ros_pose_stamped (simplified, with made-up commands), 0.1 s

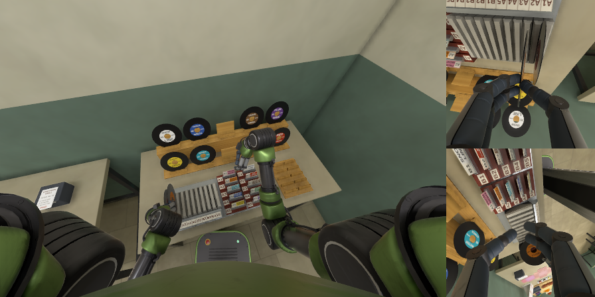R 441 -79 324, -25 28 -93, -97 -8 24, 12, tips 0 -15 145, 12 14 147, -12 14 147. L 277 253 242, 51 2 -86, -18 98 -9, 0, tips 0 7 145, 12 -7 146, -12 -7 146. Base. Camera 103 -1 974, 56 -1 -83, -2 -100 0
right_pose: {position: {x: 0.4410, y: -0.0789, z: 0.3238}, orientation: {x: -0.710, y: 0.678, z: 0.192, w: 0.013}}
right_gripper: {position: 0.0115}
right_thumb: {thumb_x: 0.0000, thumb_y: -0.0148, thumb_z: 0.1453}
right_index: {index_x: 0.0115, index_y: 0.0136, index_z: 0.1471}
right_middle: {middle_x: -0.0115, middle_y: 0.0140, middle_z: 0.1469}
left_pose: {position: {x: 0.2766, y: 0.2534, z: 0.2425}, orientation: {x: -0.100, y: 0.960, z: -0.019, w: 0.262}}
left_gripper: {position: 0.0000}
left_thumb: {thumb_x: 0.0000, thumb_y: 0.0068, thumb_z: 0.1448}
left_index: {index_x: 0.0115, index_y: -0.0068, index_z: 0.1458}
left_middle: {middle_x: -0.0115, middle_y: -0.0069, middle_z: 0.1463}
base: {forward: 0.0000, left: 0.0000, turn_left: 0.000}

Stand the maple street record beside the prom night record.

right_pose: {position: {x: 0.4408, y: -0.0789, z: 0.3238}, orientation: {x: -0.710, y: 0.678, z: 0.192, w: 0.013}}
right_gripper: {position: 0.0112}
right_thumb: {thumb_x: 0.0000, thumb_y: -0.0140, thumb_z: 0.1453}
right_index: {index_x: 0.0115, index_y: 0.0132, index_z: 0.1471}
right_middle: {middle_x: -0.0115, middle_y: 0.0136, middle_z: 0.1469}
left_pose: {position: {x: 0.2763, y: 0.2555, z: 0.2408}, orientation: {x: -0.102, y: 0.959, z: -0.019, w: 0.262}}
left_thumb: {thumb_x: 0.0000, thumb_y: -0.0075, thumb_z: 0.1375}
left_index: {index_x: 0.0115, index_y: 0.0043, index_z: 0.1407}
left_middle: {middle_x: -0.0115, middle_y: 0.0049, middle_z: 0.1405}
